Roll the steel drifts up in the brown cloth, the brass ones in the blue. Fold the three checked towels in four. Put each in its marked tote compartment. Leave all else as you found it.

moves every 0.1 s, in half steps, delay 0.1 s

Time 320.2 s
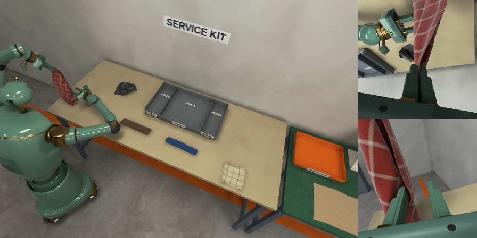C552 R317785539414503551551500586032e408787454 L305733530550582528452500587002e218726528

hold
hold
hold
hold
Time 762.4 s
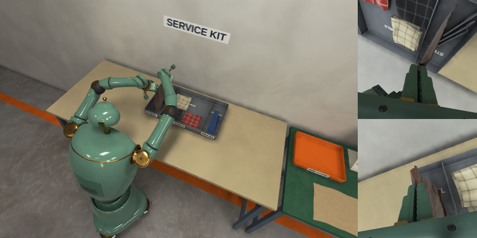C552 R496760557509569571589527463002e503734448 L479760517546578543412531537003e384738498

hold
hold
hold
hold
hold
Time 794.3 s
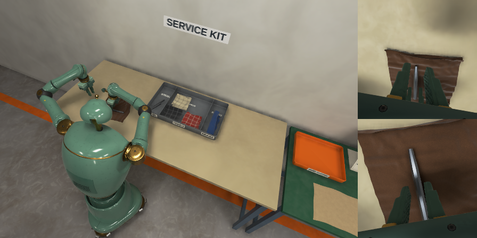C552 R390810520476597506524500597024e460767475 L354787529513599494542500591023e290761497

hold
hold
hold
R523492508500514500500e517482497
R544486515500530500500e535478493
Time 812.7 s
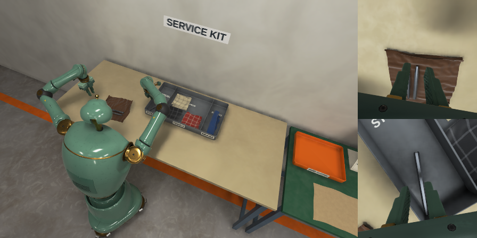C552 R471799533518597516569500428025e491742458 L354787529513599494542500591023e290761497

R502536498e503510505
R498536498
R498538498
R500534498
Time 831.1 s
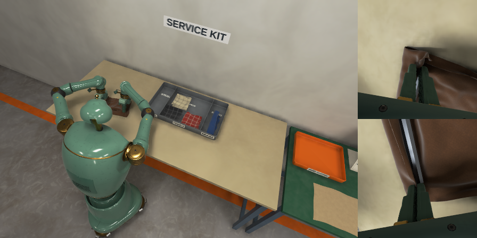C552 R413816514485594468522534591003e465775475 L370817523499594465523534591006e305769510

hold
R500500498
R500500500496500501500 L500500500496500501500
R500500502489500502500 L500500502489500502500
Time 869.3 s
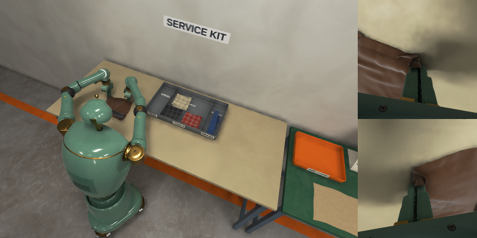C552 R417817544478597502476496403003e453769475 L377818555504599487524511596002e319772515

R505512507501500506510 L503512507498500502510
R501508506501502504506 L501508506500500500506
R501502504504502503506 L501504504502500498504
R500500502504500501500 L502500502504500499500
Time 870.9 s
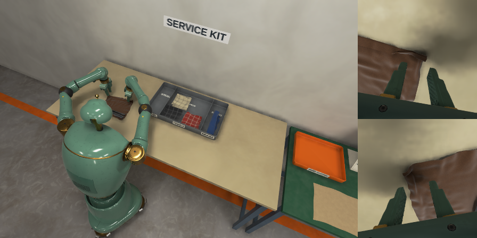C552 R419811542481598508476503403051e461764474 L375812556507600498523500597043e316771514

R482486412494500485512 L474484435498500500508
R481488414492500485500 L476488435
R479486416490500484513 L474486435498500500509
R479484416492500485500 L474486435
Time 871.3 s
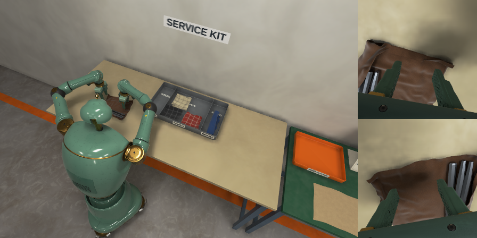C552 R414808524492600504476502403076e470756471 L370809542507600499524499597060e305769509

R480486420492500487500 L477486440
R490492448 L486492461
R497498481496500497500 L494496485
hold
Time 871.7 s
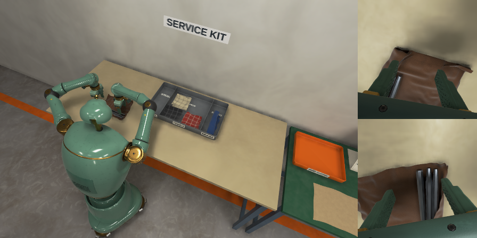C552 R411806511500600501476500403076e470749469 L365807532507600499523499597060e297767504

R498498500
R502496502500500500488 L503500494500502500500
R518494517501500506500 L523500481502504502500
R533494534504500513487 L546502467501508504500
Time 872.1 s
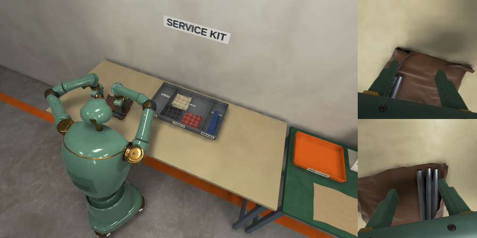C552 R412806512500600500476500403064e470748469 L366807531507600498524500597060e297767504

R542494543504500515500 L557502460501510506500
R542492543504500515488 L555502458501510506497
R540492543504500515500 L553502458503508507500
R540492543504500515495e525514496 L553504460501508504500
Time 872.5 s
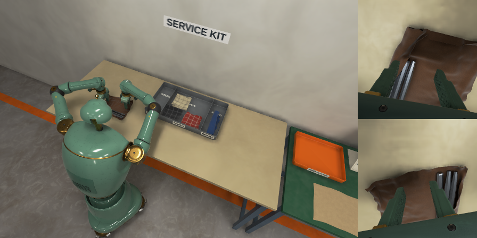C552 R421804521489599503476500403040e477753469 L378808523502600499531500595057e305765509

R535494536504500511500e519508495 L549510469500508502500
R528496527503500507496e512510498 L544516477500506500500
R525498524501500506500 L540518480500504500500
R525498524501500506495 L540518480500504500500
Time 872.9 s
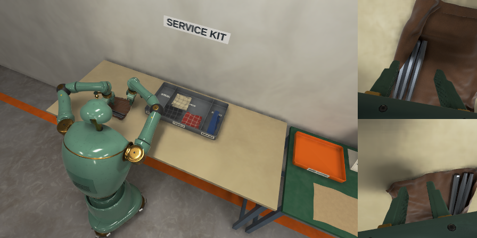C552 R428804528481598504476500403031e481756468 L388810517500600500536500593057e315764513

R525498524503500507500 L541520482500506498500
R523500522503502505500 L539518482
R514500512502502502500 L524510490500502500500
L507502495
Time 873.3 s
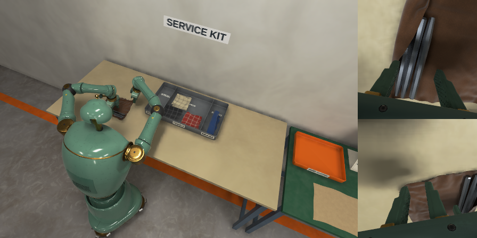C552 R433804533477597506476500403026e482759469 L397815513500600500538500592057e324765516

hold
hold
L503504496500500498497
L507510495
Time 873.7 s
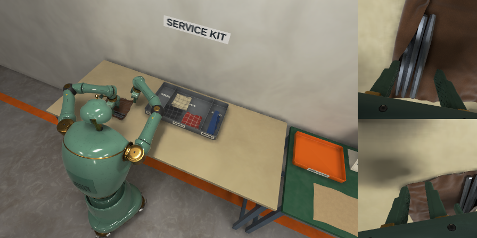C552 R433804533477597506476500403026e482759469 L397815513500600500539500592057e325765516

L507512493500500500500
L507512493
L502508490
L498504489
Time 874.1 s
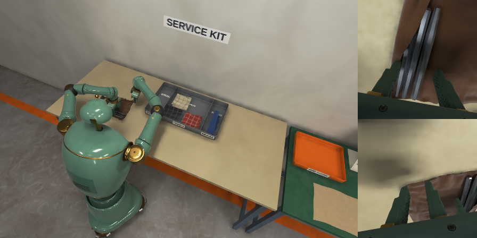C552 R433804533477597506476500403026e482759469 L398818512500600500539500592054e326767517

L497506491
L499510496
L498512498
L498512500
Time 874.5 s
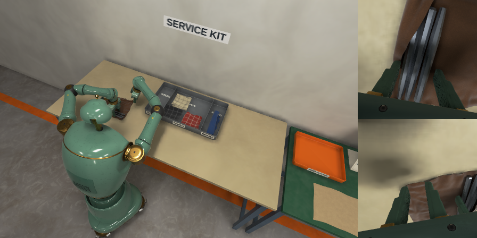C552 R433804533477597506476500403026e482759469 L398819510500600500539500592054e326768517

hold
L500502500
hold
L500498498500500500496
hold
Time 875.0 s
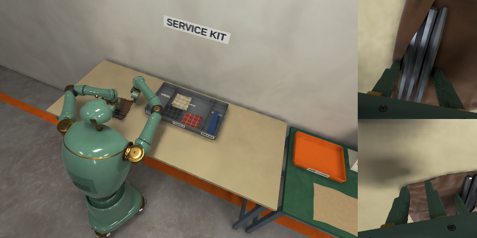C552 R433804533477597506476500403026e482759469 L398821510500600500539500592054e326769517

L500498498500500500494
hold
L500500498500500500497
hold
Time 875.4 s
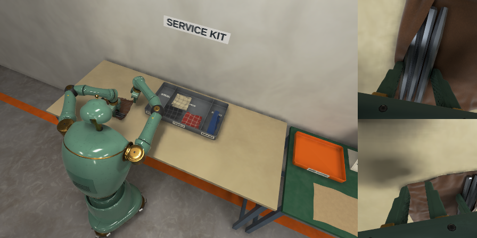C552 R433804533477597506476500403026e482759469 L398821510500600500539500592046e326769517

L501500496500500500496
hold
L498498498
L498498498500500500495
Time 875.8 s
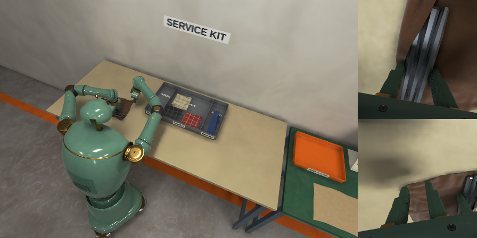C552 R433804533477597506476500403026e482759469 L398821510500600500539500592041e326769517

hold
hold
hold
L500498498500500500505
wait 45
L500498498500500500490
hold
hold
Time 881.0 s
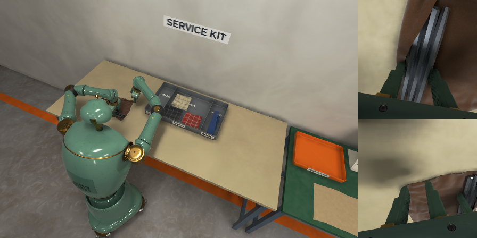C552 R433804533477597506476500403026e482759469 L398821510500600500539500592041e326769517

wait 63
L500498500
L501496504
L501494506
L503494507
L503492507
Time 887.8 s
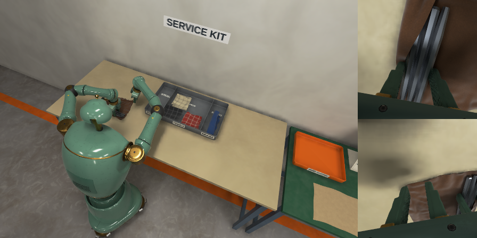C552 R433804534477597506476500403026e482759469 L398821511500600499539501592041e326769517

L503490509
L503488509
L503488509
R500498498
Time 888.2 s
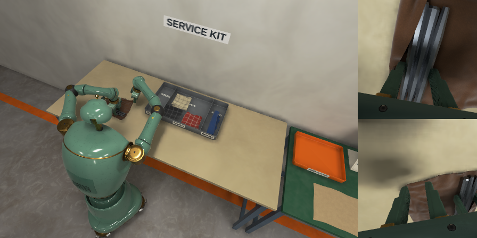C552 R433804534477597506476500403026e482759469 L399820513500600499539501592041e327769517

L502494500502500500500
hold
hold
hold
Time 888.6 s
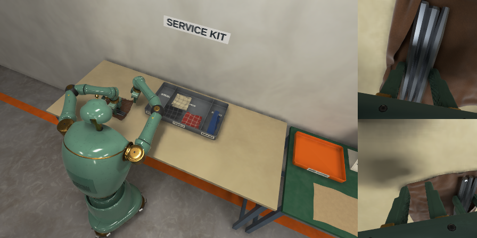C552 R433804534477597506476500403026e482759469 L399819514500600500539500592041e327768517

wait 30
L499492508500498500500
L499486518500496500500
L501484522500496500500
L502486523502496500500
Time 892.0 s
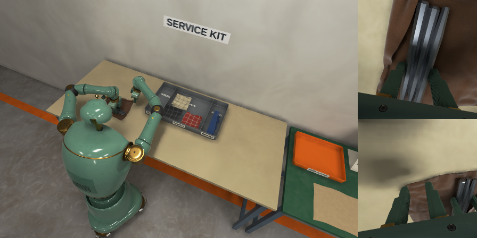C552 R433804534477597506476500403026e482759469 L399818516500600500537500593041e327768517

L500490524502494500500
L496494528500494502500
L493496529500494502500
L496498528500492500500
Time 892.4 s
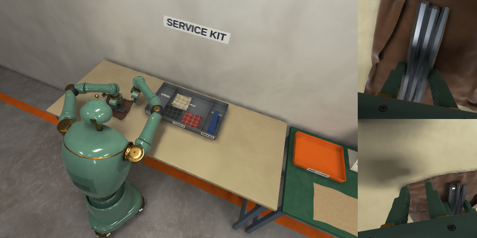C552 R433804534477597506476500403026e482759469 L399817522500600500534500594041e327768517

L495496530502492500500
L495496530502494500500
L495496530502494500500
L496496528500494500500
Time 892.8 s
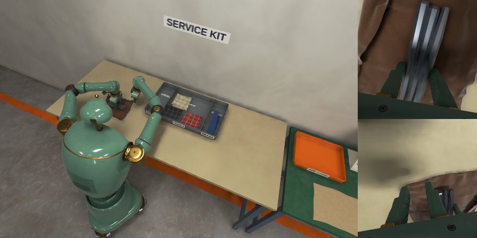C552 R433804534477597506476500403026e482759469 L398818529500600500529500596041e327768517

L497500520500494500500
L498504512
L499504508502498500500
L499504506
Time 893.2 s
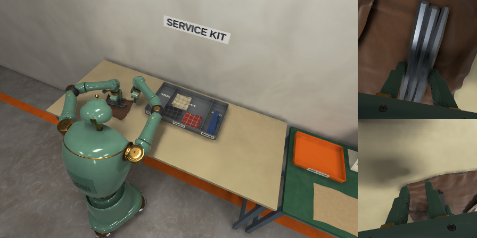C552 R433804534477597506476500403026e482759469 L398819533500600500525500597041e327769517

L500502502
L500500500
L500500498
L500500498
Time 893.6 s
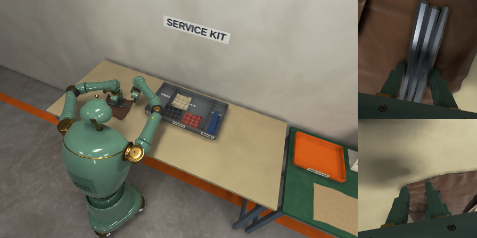C552 R433804534477597506476500403026e482759469 L398820535500600500525500597041e327770517

hold
hold
L498496498500498500500
hold
hold
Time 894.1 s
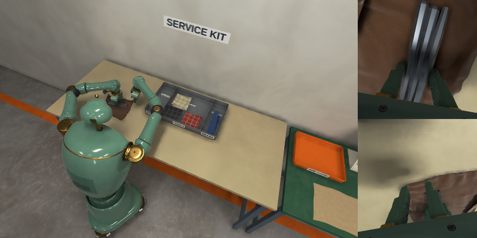C552 R433804534477597506476500403026e482759469 L398821535500600500524500597041e327771517

hold
hold
L500496498
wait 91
L500496498500500500507
hold
L500498498500500500510
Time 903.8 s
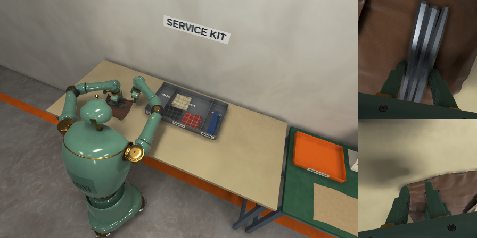C552 R433804534477597506476500403026e482759469 L398821535500600500524500597041e327771517

L498498498500500500509
L498496500
L494482501
L490466500
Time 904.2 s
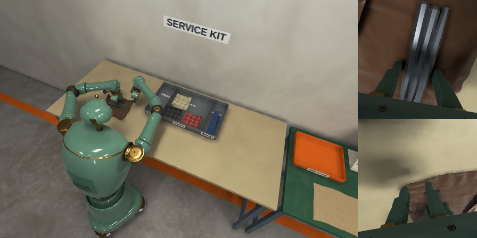C552 R433804533477597506476500403026e482759469 L398820535500600500524500597050e327771517

L486458502
L486460502
L492476501
hold
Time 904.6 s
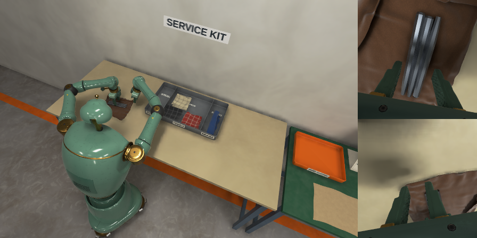C552 R433804533477597506476500403026e482759469 L395813535501600500524500597050e325766517

L500498498
hold
R496500501 L495498503500500500490
R478506513 L470494524
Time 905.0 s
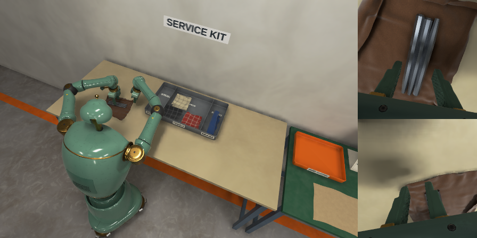C552 R433804534477597506476500403026e482759469 L395812535500600500524500597048e325765516

R458512524 L444492546500500498490
R447514528 L430490556499500496500
R449516526 L433492554499500496500
R461522526 L457504544
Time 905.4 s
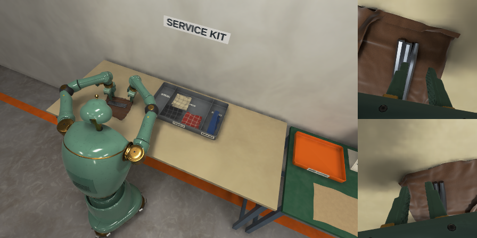C552 R424807539477597505476499403026e473761472 L383810545503600499524500597030e319766515

R474528526501500496500 L480520535500500500496
R480530525 L493526533
R480528521501500496500 L493524529
R488516512 L495514517
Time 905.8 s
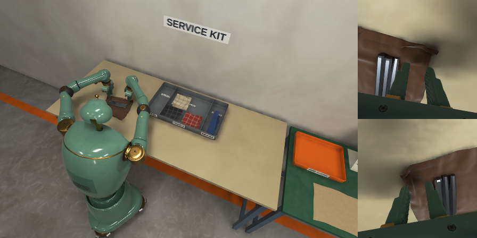C552 R419813544478598504476499403026e458766475 L379814554503600498524501597026e317770515

R497504504
R502500500502500498500
hold
hold
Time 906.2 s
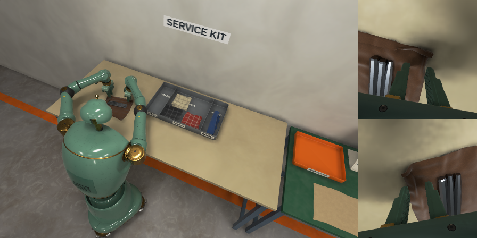C552 R418815546480598505476500403026e453767475 L378816555503600499524500597026e318771515

R500506502 L498506502
R501514504500500502500 L500514502
R501520506 L499520504
R499518506502500502500 L499518504
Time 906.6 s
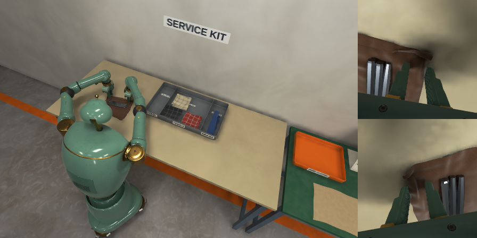C552 R418817546479598505476500403026e452768475 L378818556503600499524501597026e318772515

R499512504502500502500 L500512502
R500508500502500502500 L500510500
R500508498502500502500 L500508498
R500508498502500502496 L500508498502500500496
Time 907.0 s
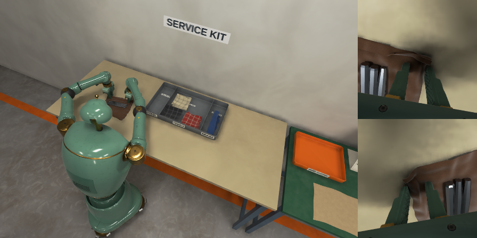C552 R418820547478597506476500403026e451771475 L378821557503600499524501597026e318774515

R500504500500500502500 L500504500
R500502502500500502494 L500504502500500500494
R500502502500500500500
R502502502500500500496 L500504502500500500496
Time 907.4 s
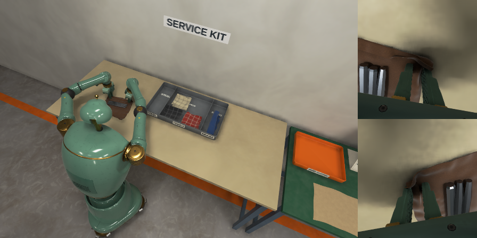C552 R418820547476597506476500403017e452771475 L378822557503600499524500597016e318775515

L500504502
R500502502500500500497 L499504504500500500497
L501504504
R500502502500500500497 L501504504500500500497
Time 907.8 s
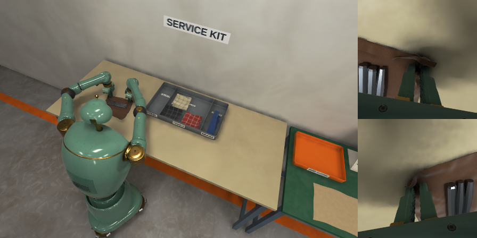C552 R418820548476597506476500403010e452771475 L378822557503600499524500597010e318775515

R501502504
R499502504498500498495 L500504502500500500495
R500502502 L499504504
R500502502500500500500
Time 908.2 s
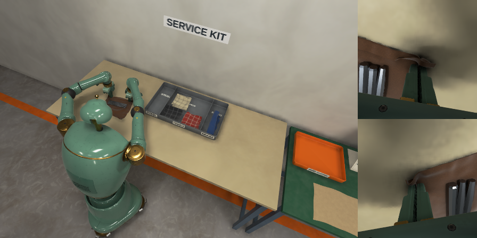C552 R418821548477597506476500403002e447771475 L379822558503600499524500597002e319775515

hold
hold
hold
R500496498 L498496498
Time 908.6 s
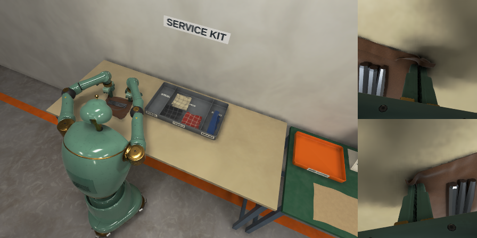C552 R418821549476597506476500403002e446771475 L379822558503600499524500597002e319775516

R501492496502500498500 L499490496502500498500
R501486494 L499484494
R499482492502500500500 L499480494504500499500
R498480489505500497500 L497478491506500499500
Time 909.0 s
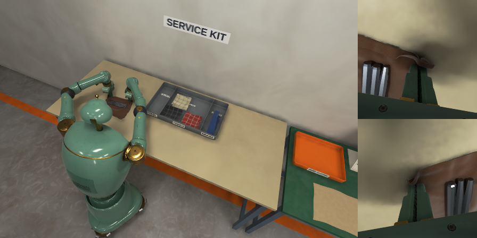C552 R418819548477597507476501403002e452770475 L378819557504600500524499597002e318774515

R498478486507500495500e545474497 L496478487508500499500
R499474484507500495500 L496476485508500499500
R499474484507500495500 L496474485509500497500
R497480481507500493500 L497480483509500497500
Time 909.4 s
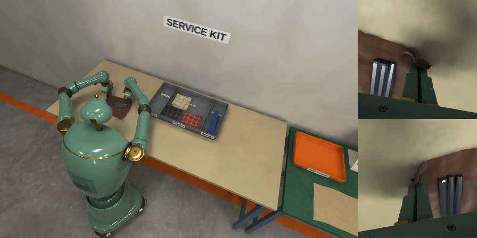C552 R418814545481597512476507403002e460766475 L378815555505600507524492597002e315772514

R495486479507500495500 L495488479506500499500
R496488477507500495500 L496490477506500499500
R496490475507500495500 L496488477507500497500
R494488475507500495500 L493488479507500497500
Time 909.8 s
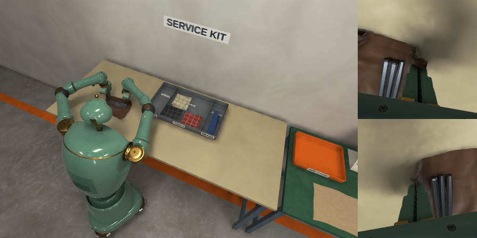C552 R417811541485597517477514404002e467761473 L377812551507599512523487596002e310771512

R496490477507502495500 L493490479508500499500
R495496479507502495500 L495496479508502499500
R495502479507500495500 L495502479509500497500
R495506479507500495500 L495506481509500497500
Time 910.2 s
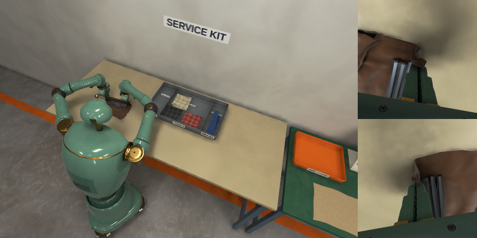C552 R415810536489597523476520405002e471757471 L376811546508598518524481595002e306770510

R495506479507500495500 L495506481509500497500
R495506479509500495500 L497504481508500499500
R495506479509500495500 L495506481508500499500
R497510481509502493500e503484494 L497512483511500498500
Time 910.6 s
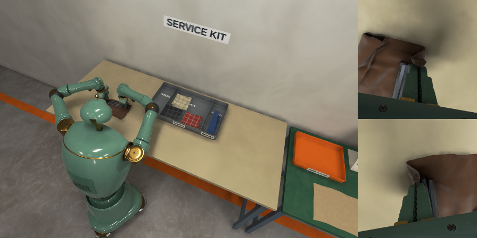C552 R414811532492595529477527406002e474755470 L375812542509597524523474594002e302772508

R498516486511502492500e499484496 L496516487513500496500
R498518486511502492500 L496518487515500496500
R498518486511500494510 L498516488512500498510
R498510489505500497506 L498508489506500499506
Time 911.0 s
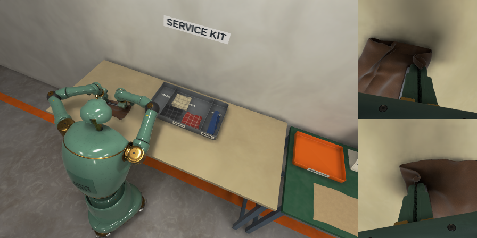C552 R414815529498593537477535409002e474753469 L374816539512593534522465591005e298774505

R499502494498500500509 L497502491500500500500
R499500494 L499500494496500501506
R499500494496500501500 L499500494494500501500
R496500487488500502500 L498500486488500502500
